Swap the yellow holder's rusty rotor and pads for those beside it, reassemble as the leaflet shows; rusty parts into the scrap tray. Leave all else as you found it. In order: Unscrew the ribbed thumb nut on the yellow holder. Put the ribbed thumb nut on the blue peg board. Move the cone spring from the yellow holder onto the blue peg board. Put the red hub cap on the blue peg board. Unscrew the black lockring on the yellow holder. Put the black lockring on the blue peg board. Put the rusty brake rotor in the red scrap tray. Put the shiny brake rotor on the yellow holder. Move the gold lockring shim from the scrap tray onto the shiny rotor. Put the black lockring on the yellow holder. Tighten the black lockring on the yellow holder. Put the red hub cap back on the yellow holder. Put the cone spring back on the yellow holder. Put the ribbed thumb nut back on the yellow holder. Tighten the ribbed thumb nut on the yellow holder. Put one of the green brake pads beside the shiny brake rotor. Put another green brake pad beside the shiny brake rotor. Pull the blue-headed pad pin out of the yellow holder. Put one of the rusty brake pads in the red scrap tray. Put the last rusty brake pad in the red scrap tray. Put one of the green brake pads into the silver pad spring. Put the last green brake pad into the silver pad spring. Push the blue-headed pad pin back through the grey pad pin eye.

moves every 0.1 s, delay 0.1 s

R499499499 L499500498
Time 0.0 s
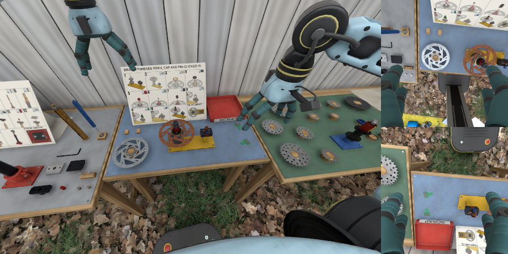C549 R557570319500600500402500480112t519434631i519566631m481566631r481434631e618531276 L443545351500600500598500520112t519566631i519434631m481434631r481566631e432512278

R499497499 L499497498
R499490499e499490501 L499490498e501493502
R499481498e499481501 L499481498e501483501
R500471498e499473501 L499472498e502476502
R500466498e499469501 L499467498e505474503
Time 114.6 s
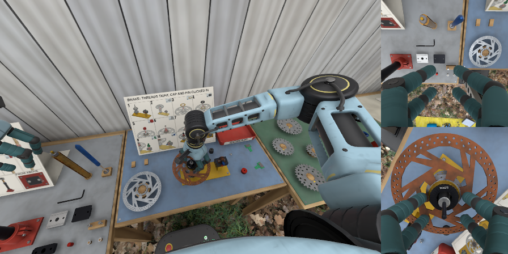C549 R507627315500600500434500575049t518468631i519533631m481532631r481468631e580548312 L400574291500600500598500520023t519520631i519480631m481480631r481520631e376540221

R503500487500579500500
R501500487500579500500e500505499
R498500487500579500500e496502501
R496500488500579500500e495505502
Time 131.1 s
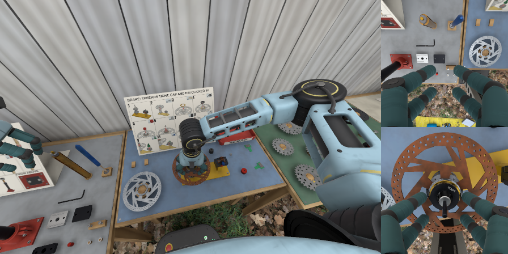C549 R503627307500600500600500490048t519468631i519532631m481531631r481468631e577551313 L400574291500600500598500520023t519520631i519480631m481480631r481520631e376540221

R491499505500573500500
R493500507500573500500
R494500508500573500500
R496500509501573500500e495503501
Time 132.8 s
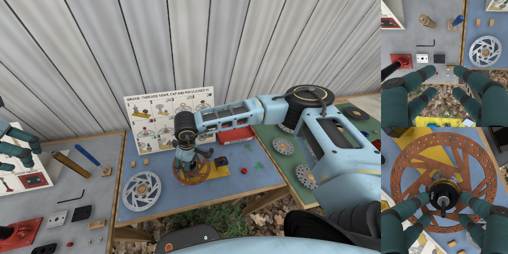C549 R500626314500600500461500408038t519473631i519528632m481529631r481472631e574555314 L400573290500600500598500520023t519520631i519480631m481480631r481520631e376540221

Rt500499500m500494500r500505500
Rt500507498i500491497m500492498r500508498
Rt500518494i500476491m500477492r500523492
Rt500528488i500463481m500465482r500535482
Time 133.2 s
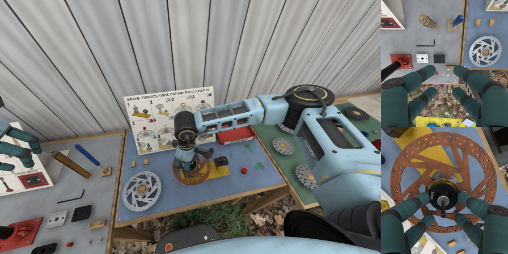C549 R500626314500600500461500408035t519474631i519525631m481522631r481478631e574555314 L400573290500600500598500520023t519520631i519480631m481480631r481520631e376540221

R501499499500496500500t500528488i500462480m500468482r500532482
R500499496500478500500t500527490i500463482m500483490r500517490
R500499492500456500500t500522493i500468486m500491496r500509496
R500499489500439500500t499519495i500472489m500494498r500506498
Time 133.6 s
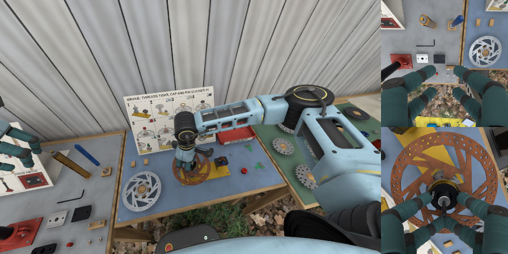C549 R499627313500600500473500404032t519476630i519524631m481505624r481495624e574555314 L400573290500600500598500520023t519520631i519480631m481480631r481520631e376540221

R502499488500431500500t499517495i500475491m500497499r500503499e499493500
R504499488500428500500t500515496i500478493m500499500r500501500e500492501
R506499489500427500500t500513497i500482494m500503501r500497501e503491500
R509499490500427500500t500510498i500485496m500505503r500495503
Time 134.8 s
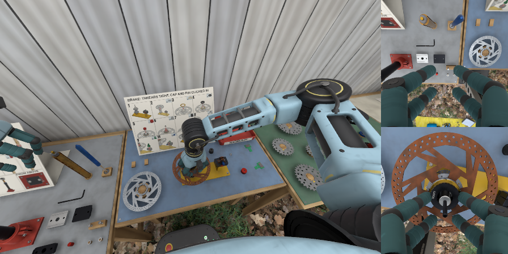C549 R506627308500600500587500550034t519476631i519526632m481519630r481481630e579551313 L400574291500600500598500520023t519520631i519480631m481480631r481520631e376540221

R508500509500426500500t499509498i500484496m500492498r500508498
R505499510500426500500t500512497i500480494m500488496r500512496
R503499511500426500500t500513496i500478493m500488496r500512496
R501499511500427500500t500512497i500481494m500494498r500506498
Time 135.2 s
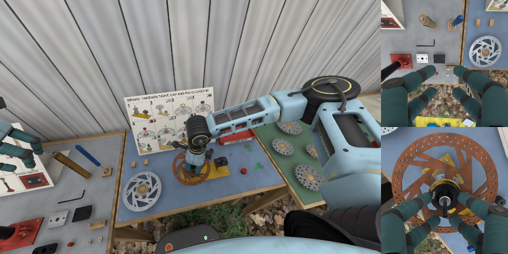C549 R508627311500600500523500597033t519476631i519525631m481512628r481488628e581548312 L400574291500600500598500520023t519520631i519480631m481480631r481520631e376540221

R498499511500427500500t500509498i500485496m500502501r500498501
R496499510500427500500t500507498i500488497m500507502r500493502
R494499509500426500500t500505499i500490498m500509503r500491503e492497502
R492500507500426500500t500504499i500492498m500508502r500492502e489497503
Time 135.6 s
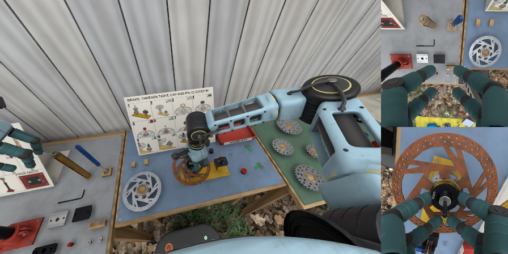C549 R508627315500600500445500584033t519476631i519525631m481512628r481488628e581548312 L400574291500600500598500520023t519520631i519480631m481480631r481520631e376540221

R491499505500430500500i500493498m500507502r500494502e490497503
R493498503500449500500t500507498i500488497m500499500r500501500e493496502
R496497501t500510498i500485496m500495499r500505499
Rt500514496i500479493m500488496r500512496
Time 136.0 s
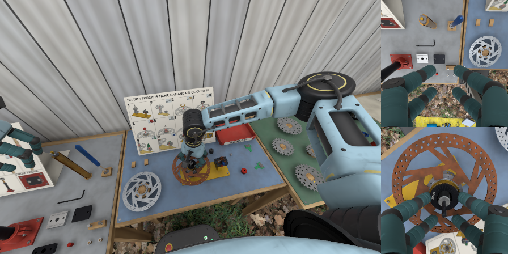C549 R505626316500600500404500529034t519475631i519525631m481518630r481483630e578546313 L400573290500600500598500520023t519520631i519480631m481480631r481520631e376540221

Rr500510496
R501499499t500512497i500482495m500496498r500504498
Rt500509498i500486496m500504501r500496501
Rt500507498i500489497m500508503r500492503
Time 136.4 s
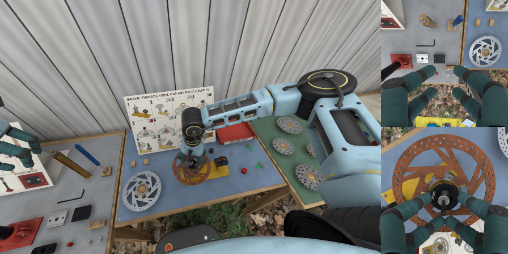C549 R505625317500600500403500523033t519476631i519525631m481508626r481492626e577545313 L400573290500600500598500520023t519520631i519480631m481480631r481520631e376540221

Rt500505499i500491498m500509503r500491503
Ri500492498m500508502r500492502
R501497499t500506499i500490498m500503501r500497501
R501485499t500508498i500487497m500498500r500502500
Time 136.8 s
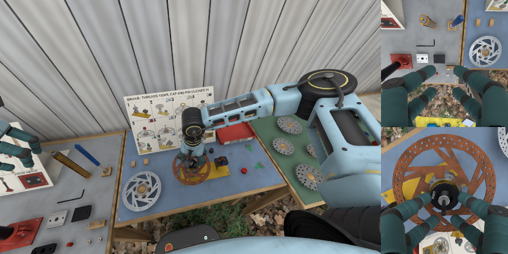C549 R505625317500600500403500524034t519475631i519525631m481517629r481483629e577545313 L400573290500600500598500520023t519520631i519480631m481480631r481520631e376540221

R501471499t500511497i500483495m500492498r500507498
R502458500500501500500t500512496i500481494m500491497r500508497
R506454500500505500500t500511497i499483495m500495498r500505498
R520467503500523500500t500509498i499485496m500501500r500500501
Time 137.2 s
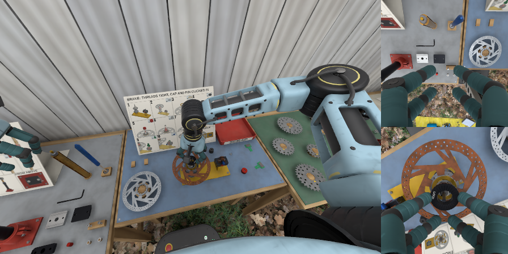C549 R505616317500600500403500524033t519476631i519525631m481511628r481489628e579542312 L400573290500600500598500520023t519520631i519480631m481480631r481520631e376540221

R535487506500542500500t500507499i499488497m500505502r500496502
R547503509500557500500t500506499i499490497m500506502r500494502e540501483
R552511510500564500500t500505499i499491498m500506502r500494502e542504480
R554514510500566500500t500505499i499492498m500505501r500494501e542506477
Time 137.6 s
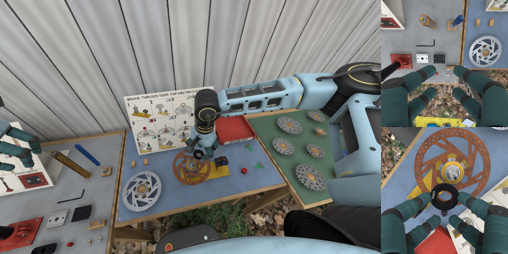C549 R516612319500600500423500564034t519476631i519525631m481515629r481486629e588540308 L400573291500600500598500520023t519520631i519480631m481480631r481520631e376540221

R553516510500567500500i499492498r500497501e541508475
R553516510500567500500t500507499i499489498m500499500r500500499
R554516510500567500500t500509498i499486497m500495499r500505499
R554515510500567499500t500510497i499483495m500493497r500507497
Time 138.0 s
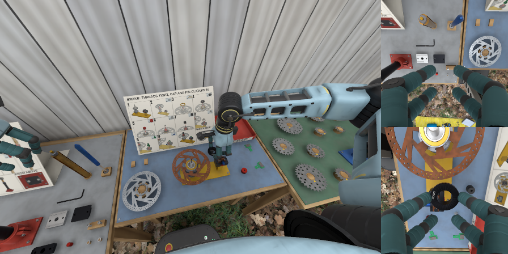C549 R532617322499600500487500599034t519476632i519526632m481518630r481482630e602542300 L400573291500600500598500520023t519520631i519480631m481480631r481520631e376540221

R554516509500567499500i499485495m500495498r500505498
R554516509500567499500t500507498i499488497m500501500r500501500
R553517510500567499500t500506499i499490498m500504502r500496502
R553522510500566500500i499490498e520510471
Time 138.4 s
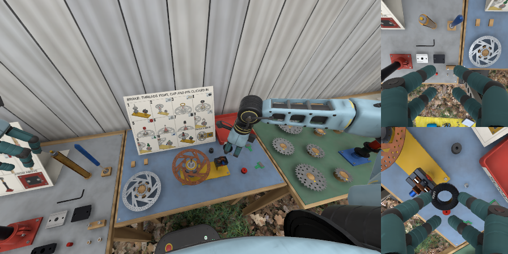C549 R549622326500600500557500582033t519476631i519525631m481513628r481487628e613547290 L400573291500600500598500520023t519520631i519480631m481480631r481520631e376540221

R551530509500563500500i499489498r500497501
R540543507500550500500i499490497r500498500
R527555504500533499500t500505499i499491498m500502500r500498500
R514559502500518499500t500504499i499492498m500503500r500497500
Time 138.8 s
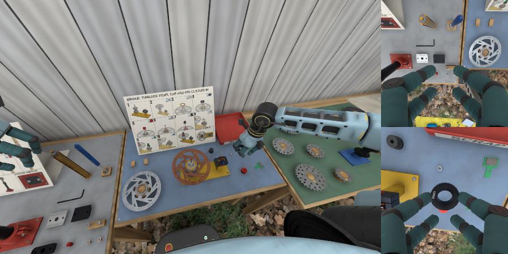C549 R564632329499600500595501530034t519476631i519526632m481516630r481483629e618550282 L400573291500600500598500520023t519520631i519480631m481480631r481520631e376540222

R506556501i499492498
R501544499t500505499i499490498m500501500r500500501
R499531498t500508498i499486496m500495499r500505499
R499517498t500511496i499482494m500491497r500509497
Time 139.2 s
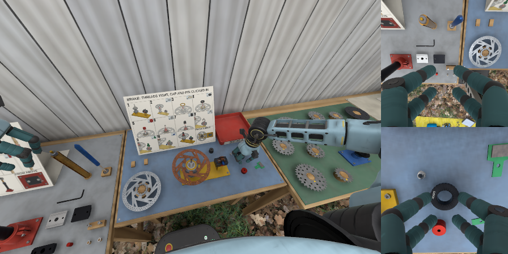C549 R567650329500600499598500519034t519475632i519525632m481519630r481481630e616554285 L400573291500600500598500520023t519520631i519480631m481480631r481520631e376540221

Rt500511497i499482495
R500502499501499500500t500510498i499485496m500496499r500504499
Rt500508498i499486496m500501500r500499500
Ri499488496m500503501r500497501
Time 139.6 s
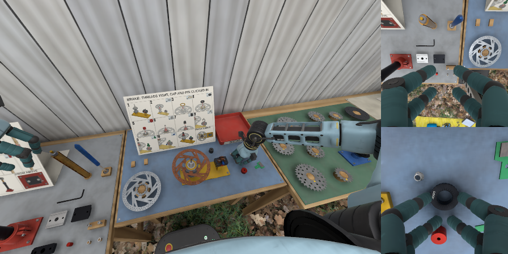C549 R567653329500600500598500520033t519476631i519525631m481511627r481489627e615555287 L400573291500600500598500520023t519520631i519480631m481480631r481520631e376540222

Rt500506499i499490498m500505502r500495502
Rt500503500i499495499m500502501r500498501
R500500500t500500501i500499500m500498499r500502499
R500501500t500498500i500502500m500499499r500501499
Rt500496499i500504499m500502499r500498499
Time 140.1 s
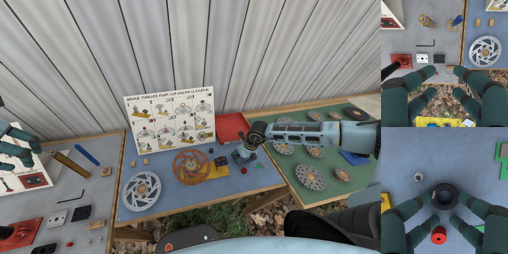C549 R567653329500600500598500520035t519475632i519526632m481514628r481486628e615555287 L400573291500600500598500520023t519520631i519480631m481480631r481520631e376540222

Rt500489499i500510499m500514501r500486501
Rt500475499i500524499m500528503r500472503
Rt500464497i500537497m500537503r500463503
Rt500464495i500536495m500530502r500469502
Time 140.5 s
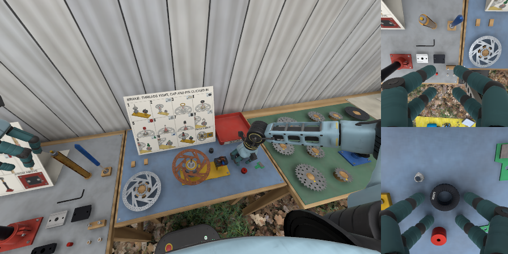C549 R567653329500600500598500520064t519459631i519539631m481529630r481471630e615555287 L400573291500600500598500520023t519520631i519480631m481480631r481520631e376540222

Rt500486498i500522496m500521500r500479500
Rt500503501i500500501m500511499r500487499
Rt500510503i500491503m500505499r500494499
Rt500508502i500490503m500502500r500498500
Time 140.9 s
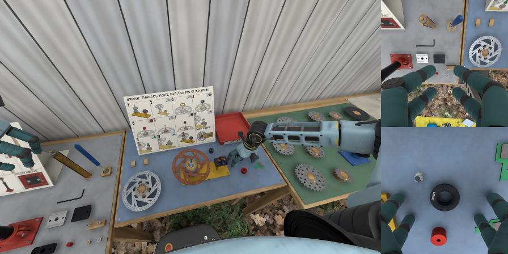C549 R567653329500600500598500520108t519439629i519564629m481554631r481445631e615555287 L400573291500600500598500520023t519520631i519480631m481480631r481520631e376540222

Rr500501500
R500499499
R500490499i500498500
R501474499
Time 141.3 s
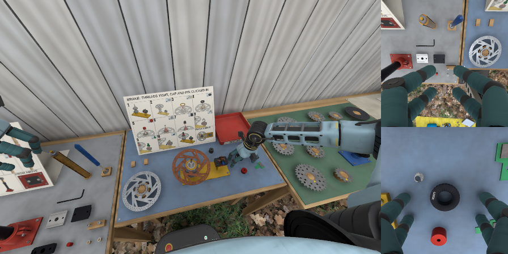C549 R567653329500600500598500520095t519445631i519556631m481556631r481445631e615555287 L400573291500600500598500520023t519520631i519480631m481480631r481520631e376540222

R500453499500501500500
R498434498499502500500
R485428495497511501500
R465434490493525502500
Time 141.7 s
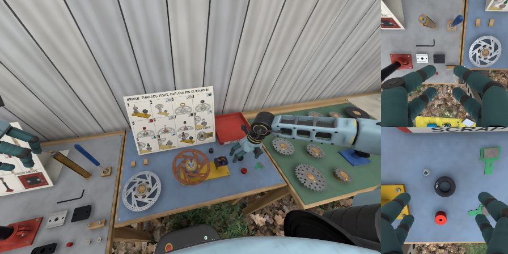C549 R566638329500600500598500519094t519445631i519555631m481556631r481445631e618553283 L400573291500600500598500520023t519520631i519480631m481480631r481520631e376540221

R445447485488540502500
R429460481485551503500
R421468479483557504500e468488540
R418473477483560506500e468489536
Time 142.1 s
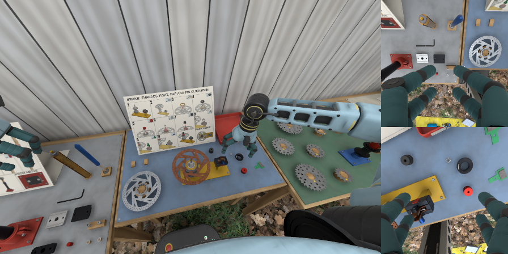C549 R549621325495599490597503476094t519445631i519555631m481556631r481445631e615549287 L400573291500600500598500520023t519520631i519480631m481480631r481520631e376540222

R418475475485561509500e473492528
R418475475487561513500e477493521
R418476474489561515500
R418477474490561516500
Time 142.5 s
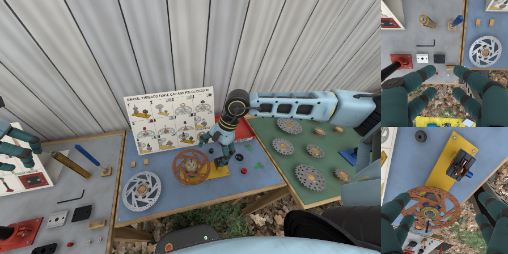C549 R522614318476596485561503421094t519445631i519555631m481556631r481445631e606546297 L400573291500600500598500520023t519520631i519480631m481480631r481520631e376540221

R431491477491552514500
R454514484494534511500
R476533491
R491543496498507504500e489516508
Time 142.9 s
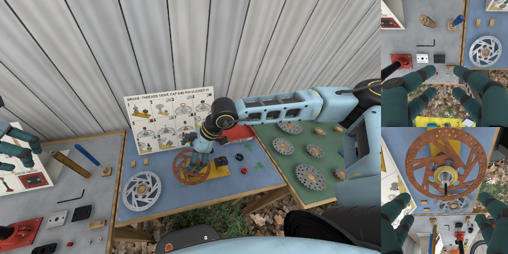C549 R502612312459591495513501401094t519445631i519555631m481556631r481445631e599545303 L400573291500600500598500520023t519520631i519480631m481480631r481520631e376540222

R498539497
R500526498
hold
hold
